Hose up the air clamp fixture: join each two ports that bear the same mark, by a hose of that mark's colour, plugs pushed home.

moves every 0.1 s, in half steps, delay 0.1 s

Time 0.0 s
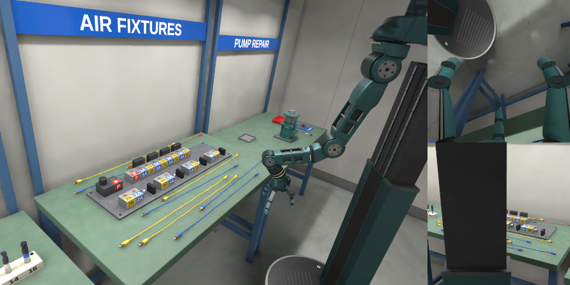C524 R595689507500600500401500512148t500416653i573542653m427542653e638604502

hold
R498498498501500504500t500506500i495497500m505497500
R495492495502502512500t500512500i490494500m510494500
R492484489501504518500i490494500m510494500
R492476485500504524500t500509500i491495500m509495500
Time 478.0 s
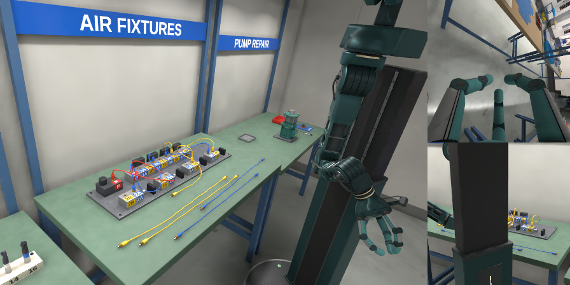C524 R638632388520560423424460449025t500479652i518510652m482510652e627617482

B518498454
B520498448
B522498443
R498500500 B524498439
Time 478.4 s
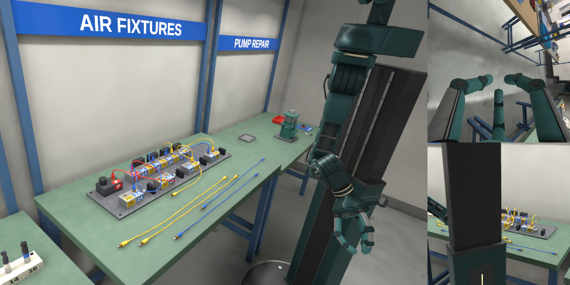C524 R616632387508560421417460461025t500479652i518510652m482510652e620617482

B526498434
B527498430
B529497427
R498500502500502500500 B529497424
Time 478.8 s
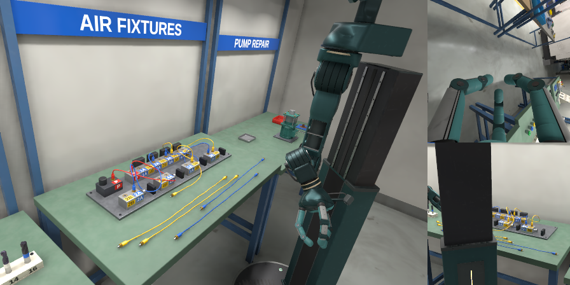C524 R585632390492560421411460479025t500479652i518510652m482510652e609617483

B530497422
B531497421
B532497420
B532497419
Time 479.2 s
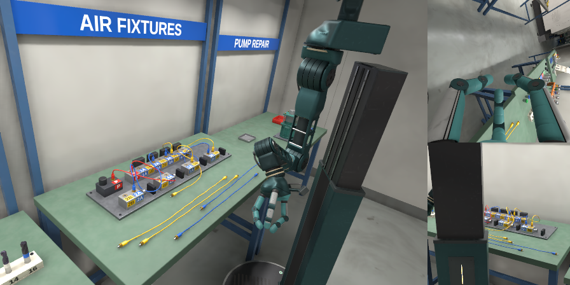C524 R551632404472560426408460503025t500479652i518510652m482510652e597617487

B531497419
B531497420
B530497422
B529498424
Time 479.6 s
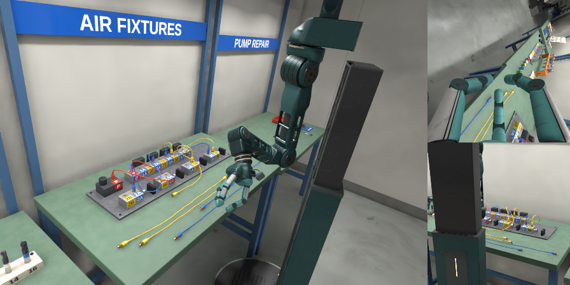C524 R520632425454560435412460526025t500479652i518510652m482510652e586617494

R500498500 B528498427
B528498429
B527498432
B525498436
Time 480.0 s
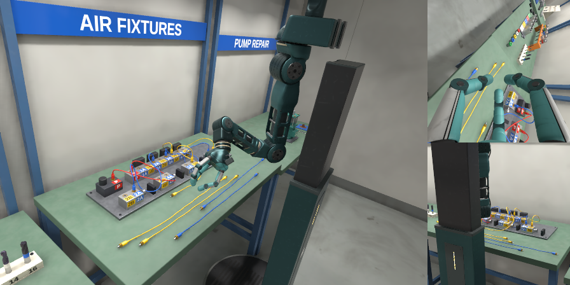C524 R497632451440560447420460545025t500479652i518510652m482510652e577617503

R502500500 B523499442
B521499447
B518499451
B516499454
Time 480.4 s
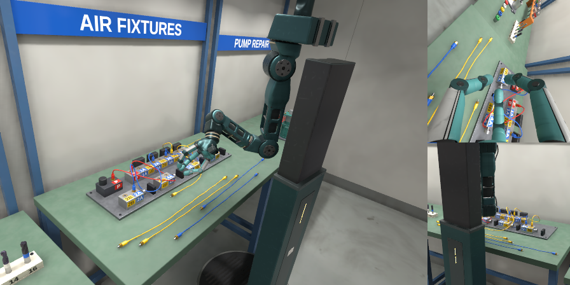C524 R485632474432560459429460559025t500479652i518510652m482510652e572617511

B514499461
B512499467
B510499474
B507499480
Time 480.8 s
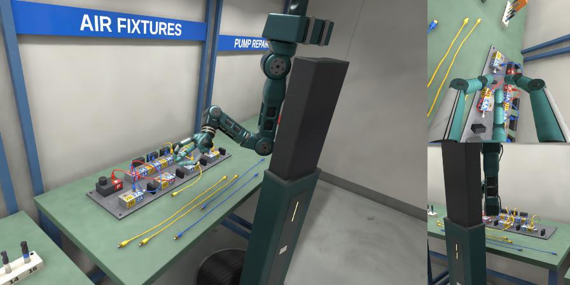C524 R479632489428560467436460566025t500479652i518510652m482510652e570617517

B504499488
R501500496500498500500
hold
hold
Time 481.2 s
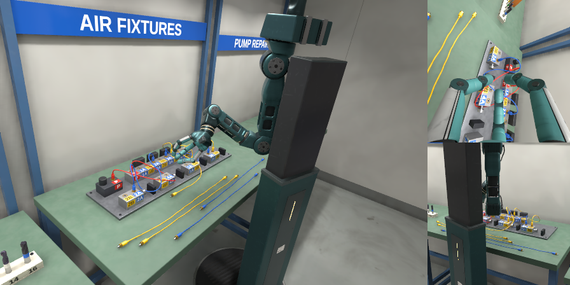C524 R478632493427560468438460567025t500479652i518510652m482510652e569617519

hold
hold
hold
hold
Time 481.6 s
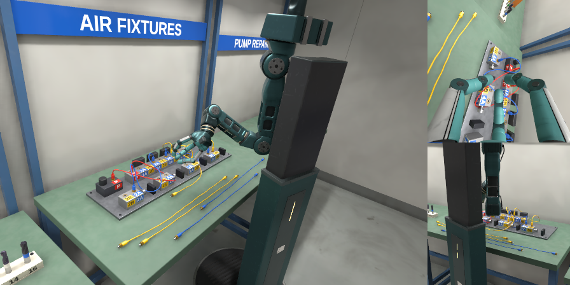C524 R478632493427560468438460567025t500479652i518510652m482510652e569617519

hold
R503510504t500499500i501501500m499501500 B500500500
R505526509500502500500
R511564517
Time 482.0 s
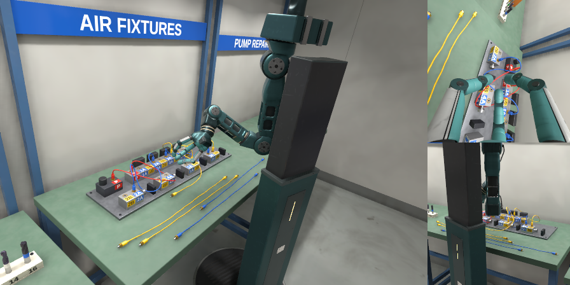C524 R478634493427560468438460568025t500479652i518511652m482510652e570617519

R513598518500502500500
R513618518500504500500
R509618517
R501604510
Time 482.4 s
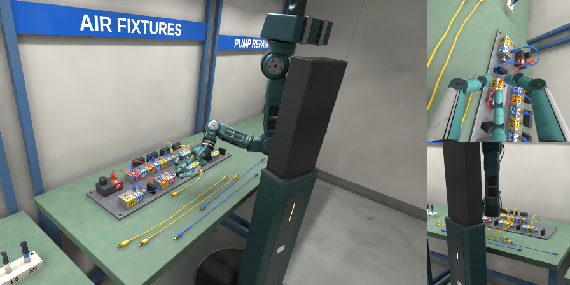C524 R480654497426560470439461569027t500478652i519511652m481511652e577616518

R496584503502502500500
R492558499
R494536499
R496518499
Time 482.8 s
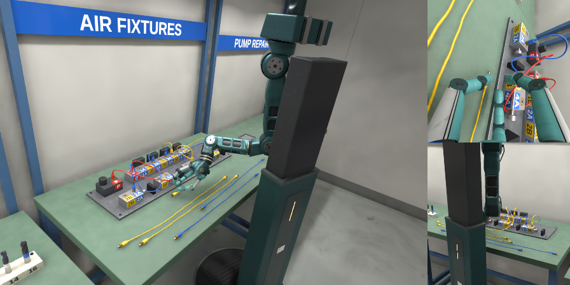C524 R479670498426560471440460569027t500478652i519511652m481511652e576617518

R498508498
hold
hold
hold
R503500510500482498500t500502500i498499500m502499500
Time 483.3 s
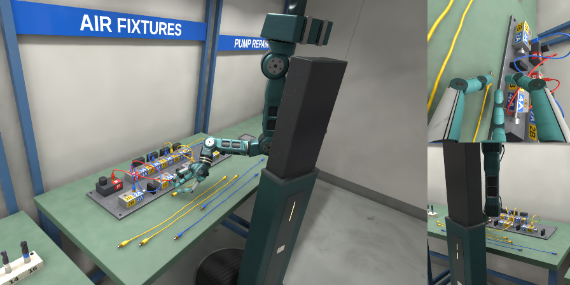C524 R479672497426560471440460569027t500478652i519511652m481511652e575617518

R509502517501464496500t500505498i494497498m506497498
R511504523503456493500t500501500i499499500m501499500
R511504521503460493500t500499501i501501501m499501501
R506502513501474496500t500497501
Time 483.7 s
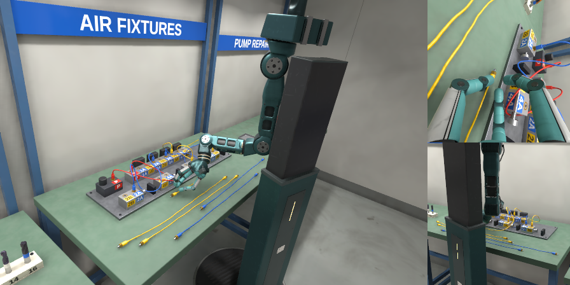C524 R481672500435562457427461555020t500481651i516509651m484509651e568617518

R503500504
hold
hold
hold
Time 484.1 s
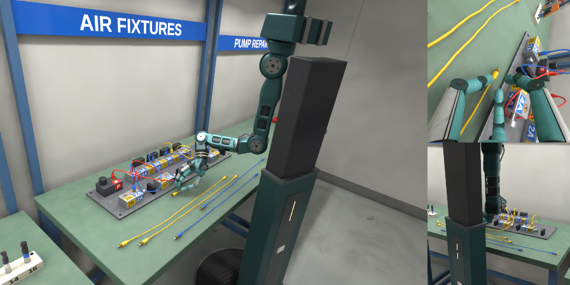C524 R482672501441564450420462546025t500479652i518510653m482510653e564617519

hold
hold
hold
R486512490502494500500
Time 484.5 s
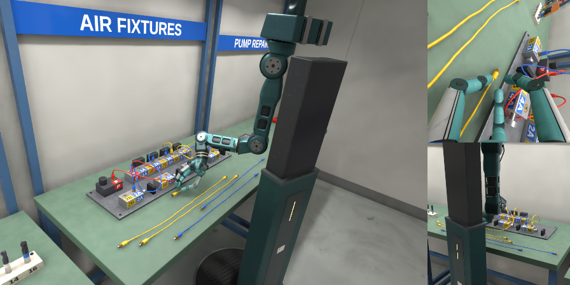C524 R482672501441564451420462546026t500478652i518510653m482510653e564617519

R475524479502490500500
R472528478502492500500
R480526485
R489518492m499501500
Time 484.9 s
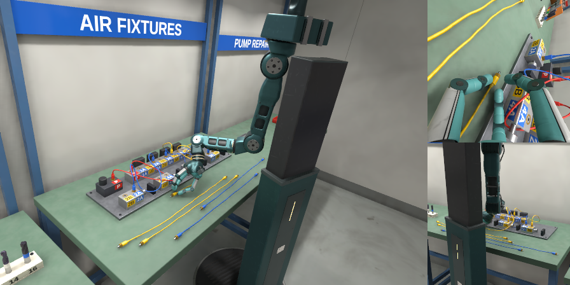C524 R478676498443564449418461542025t500478652i518510653m482510653e559617521

R493512497t500502500i497498500m499501501
Rt500504501i495497500m501500502
R494508503t500503501
Rt500503501i495497500m501499501
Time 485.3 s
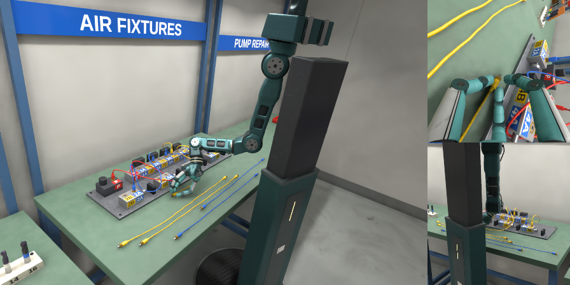C524 R477678497443565449418461542018t500482652i516509653m487507651e557617521

R498506502t500499500i498499499
R498506502500500500500t500502499i495497497m504498497
Rt500505497i492495494m509495494
Rt500506497i491495495m509495494
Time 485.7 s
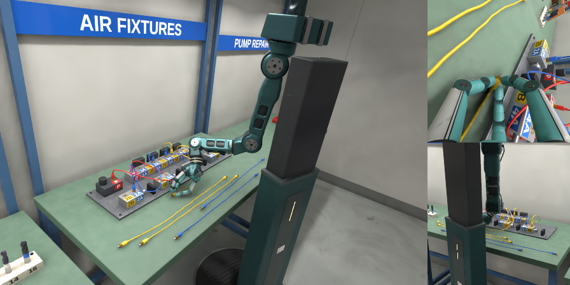C524 R477679497443564448418461542011t500485651i512507652m489507652e557617521

Rt500506497
R498502502m508495496
R498496502
R498486502
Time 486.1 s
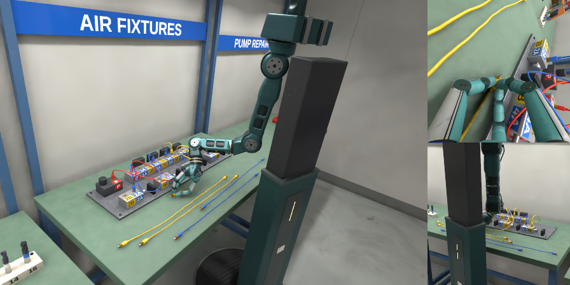C524 R477679497444564448418462542004t500485651i504502647m490506651e557617521

R498472502t500505498i501501501m507496497
R500464500t500502500i504503503m503498499
R502462500i505503503m502499499
R502470500
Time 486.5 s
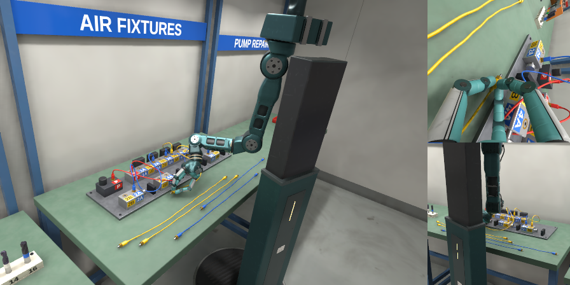C524 R476674497444564448418462542005t500484651i505503648m489506651e558617521

R500480500
Ri500500501m504498498
R500498500
hold
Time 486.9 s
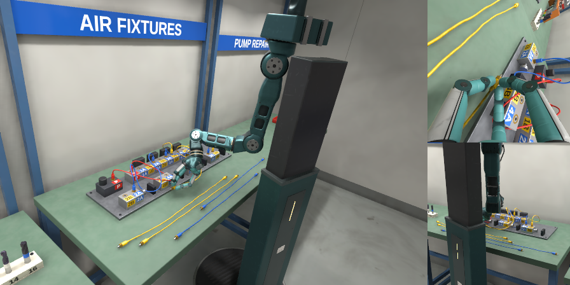C524 R477669497444564448418462542009t500484652i508505650m489506651e559617521

hold
R500494500t500504498i499500499
R500482500e500482500
R500466500e500464500
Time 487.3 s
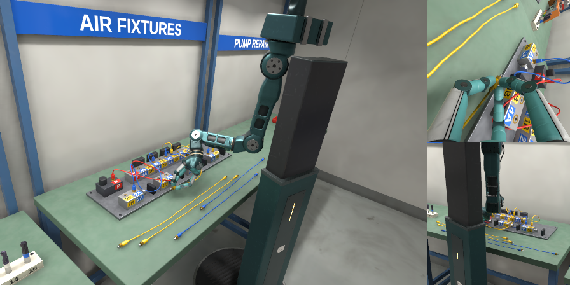C524 R477669497444564448418462542008t500484652i508505651m489506651e559617520

R500456500e500454500
R500460500e498456500
R500470500e498468500
hold
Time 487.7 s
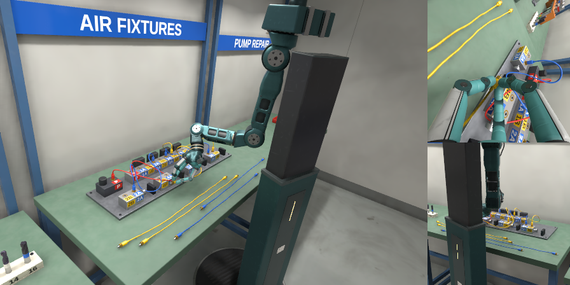C524 R477661497444564448418462542008t500485652i507504650m489506651e559609520

hold
hold
hold
R507476503500506500500
